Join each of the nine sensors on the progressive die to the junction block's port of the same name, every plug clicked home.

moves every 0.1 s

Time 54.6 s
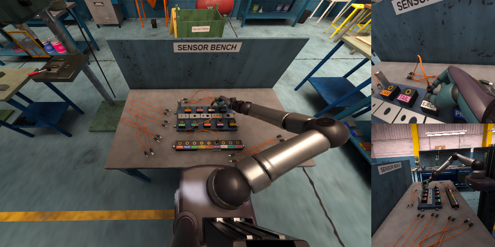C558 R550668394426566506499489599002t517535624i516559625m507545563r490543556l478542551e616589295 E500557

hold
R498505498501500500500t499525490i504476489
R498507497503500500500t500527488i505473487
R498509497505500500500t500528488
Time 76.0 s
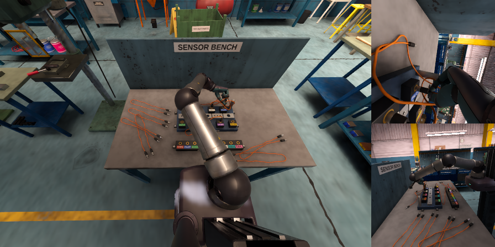C558 R571662395541561432586499551000t513539624i516555625m507544564r490542558l478541552e503594336 E500557

R500510498i500497499m500500503r500499502l501499502
R500510497t502499500i500499500m500500504r500499503l501499503
R499510497i500499500m500499504r500499504l501499503
Rm500499504r500499504l500499503
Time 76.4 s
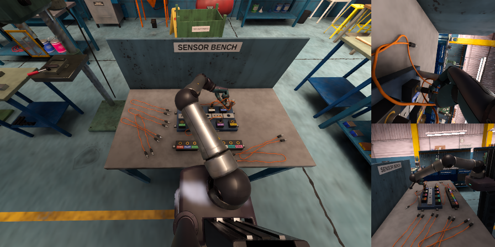C558 R571663395541561432586499551000t513539624i516557626m507544569r490541561l479540555e503595337 E500557

Rt502500500
R500505498t503503500i501495499r500500501l500500501
Rt502504499i501494498m500500499r500501499l501501500
Ri501493498m500501498r500501498l501501498
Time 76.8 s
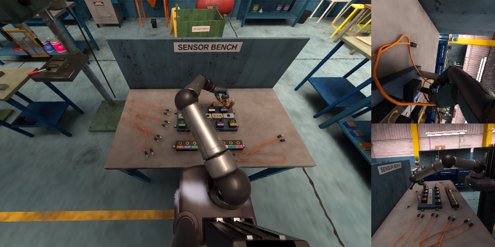C558 R570664395541561432586499551000t513539624i516557626m507543571r490541563l478539557e503595336 E500557

Ri501495498
Rt503502500m500500499l500500499
Ri501496499
R501504498t502500500i500498499m500500501r500500501l500500501
R501502498t502495500i500503500m500500502r500500502l500500502
R501501498t502491501i499507500m500499504l500499504
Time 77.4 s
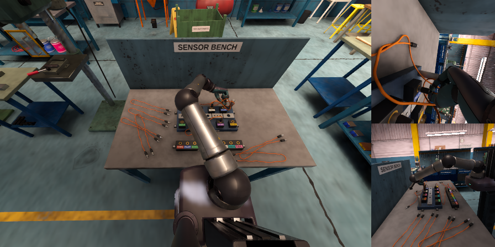C558 R570664395541561432586499551000t513538624i516557626m507544570r490541562l478540556e503595336 E500557

R501500498t502491501i499507500r500500502l501499503
R501492498497500499500t502492500i499506499m500500502r500500502l500500502
R501482499493500496500t501497500i500503500m500501501
R501471501489500493500t500499500i500501500r500499501
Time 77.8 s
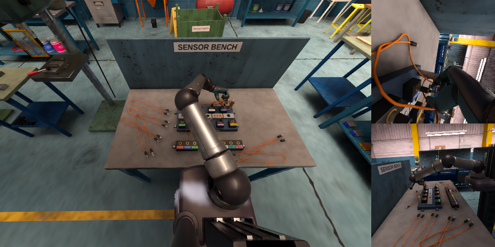C558 R570662394541558430586500551011t515528624i515565625m507544574r490541565l478539560e503595336 E500557

R501463501485500491500r500499501l501500500
R500458501485500491500
R499455501487499492500
R499454500491497495500
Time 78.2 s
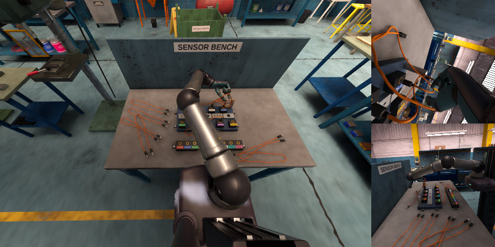C558 R570649395547542422586500551011t515529625i515565625m507544574r490540566l479539560e505596337 E500557

R499453500495496497500
R498453499498495499500
R498452499500495500500
R498457499500495500500
